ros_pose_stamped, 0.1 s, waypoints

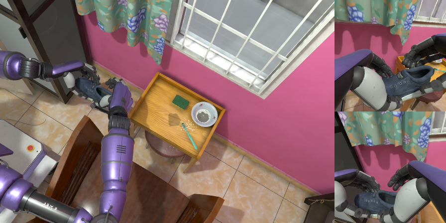R 689 -437 763, 3 67 -74, 100 -4 0, 95, tips 26 22 218, 37 143 219, 7 143 220, -22 144 213, -48 147 192. L 690 -347 712, -3 -66 -75, -100 4 0, 79, tips 28 -30 217, 37 -132 220, 7 -137 219, -22 -144 213, -48 -140 191. Camera 180 -933 2303, 36 9 -93, 50 -86 11
right_pose: {position: {x: 0.6886, y: -0.4369, z: 0.7635}, orientation: {x: -0.671, y: -0.648, z: -0.260, w: 0.249}}
right_gripper: {position: 0.0949}
right_thumb: {thumb_x: 0.0261, thumb_y: 0.0218, thumb_z: 0.2179}
right_index: {index_x: 0.0366, index_y: 0.1429, index_z: 0.2194}
right_middle: {middle_x: 0.0072, middle_y: 0.1430, middle_z: 0.2196}
right_ring: {ring_x: -0.0218, ring_y: 0.1440, ring_z: 0.2130}
right_little: {little_x: -0.0478, little_y: 0.1471, little_z: 0.1916}
left_pose: {position: {x: 0.6905, y: -0.3467, z: 0.7124}, orientation: {x: 0.649, y: -0.674, z: 0.244, w: 0.256}}
left_gripper: {position: 0.0787}
left_thumb: {thumb_x: 0.0278, thumb_y: -0.0298, thumb_z: 0.2175}
left_index: {index_x: 0.0367, index_y: -0.1322, index_z: 0.2195}
left_middle: {middle_x: 0.0069, middle_y: -0.1372, middle_z: 0.2192}
left_ring: {ring_x: -0.0222, ring_y: -0.1437, ring_z: 0.2130}
left_little: {little_x: -0.0478, little_y: -0.1401, little_z: 0.1907}

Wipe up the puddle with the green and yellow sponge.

right_pose: {position: {x: 0.6919, y: -0.5272, z: 0.8174}, orientation: {x: -0.672, y: -0.647, z: -0.259, w: 0.250}}
right_gripper: {position: 0.1052}
right_thumb: {thumb_x: 0.0262, thumb_y: 0.0167, thumb_z: 0.2179}
right_index: {index_x: 0.0366, index_y: 0.1477, index_z: 0.2193}
right_middle: {middle_x: 0.0073, middle_y: 0.1475, middle_z: 0.2196}
right_ring: {ring_x: -0.0217, ring_y: 0.1484, ring_z: 0.2130}
right_little: {little_x: -0.0478, little_y: 0.1521, little_z: 0.1916}
left_pose: {position: {x: 0.6907, y: -0.3459, z: 0.7143}, orientation: {x: 0.644, y: -0.675, z: 0.245, w: 0.263}}
left_gripper: {position: 0.0647}
left_thumb: {thumb_x: 0.0269, thumb_y: -0.0570, thumb_z: 0.2125}
left_index: {index_x: 0.0366, index_y: -0.1186, index_z: 0.2177}
left_middle: {middle_x: 0.0072, middle_y: -0.1280, middle_z: 0.2176}
left_ring: {ring_x: -0.0221, ring_y: -0.1401, ring_z: 0.2129}
left_little: {little_x: -0.0473, little_y: -0.1384, little_z: 0.1909}
